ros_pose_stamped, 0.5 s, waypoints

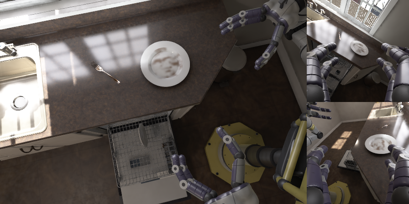R 598 -284 1133, 43 81 -41, 83 -53 -18, 202, tips 29 -117 235, 29 116 235, -29 116 235, -29 -116 235. L 604 218 1226, 74 -60 -30, -47 -78 41, 154, tips 29 93 235, 29 -86 235, -29 -86 235, -29 86 235. Camera 756 275 1892, 10 -19 -98, -89 -45 0
right_pose: {position: {x: 0.5976, y: -0.2838, z: 1.1328}, orientation: {x: -0.758, y: -0.357, z: -0.436, w: 0.327}}
right_gripper: {position: 0.2017}
right_thumb: {thumb_x: 0.0295, thumb_y: -0.1166, thumb_z: 0.2347}
right_index: {index_x: 0.0295, index_y: 0.1163, index_z: 0.2347}
right_middle: {middle_x: -0.0295, middle_y: 0.1163, middle_z: 0.2347}
right_ring: {ring_x: -0.0295, ring_y: -0.1164, ring_z: 0.2347}
left_pose: {position: {x: 0.6041, y: 0.2184, z: 1.2264}, orientation: {x: 0.802, y: -0.095, z: 0.500, w: 0.314}}
left_gripper: {position: 0.1536}
left_thumb: {thumb_x: 0.0295, thumb_y: 0.0932, thumb_z: 0.2350}
left_index: {index_x: 0.0295, index_y: -0.0860, index_z: 0.2348}
left_middle: {middle_x: -0.0295, middle_y: -0.0860, middle_z: 0.2348}
left_ring: {ring_x: -0.0295, ring_y: 0.0860, ring_z: 0.2348}

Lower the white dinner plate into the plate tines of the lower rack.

right_pose: {position: {x: 0.5976, y: -0.2842, z: 1.1331}, orientation: {x: -0.757, y: -0.357, z: -0.438, w: 0.328}}
left_pose: {position: {x: 0.6871, y: 0.1410, z: 1.1648}, orientation: {x: 0.837, y: -0.049, z: 0.434, w: 0.329}}
left_gripper: {position: 0.1223}
left_thumb: {thumb_x: 0.0295, thumb_y: 0.0754, thumb_z: 0.2350}
left_index: {index_x: 0.0295, index_y: -0.0704, index_z: 0.2347}
left_middle: {middle_x: -0.0295, middle_y: -0.0704, middle_z: 0.2347}
left_ring: {ring_x: -0.0295, ring_y: 0.0707, ring_z: 0.2347}
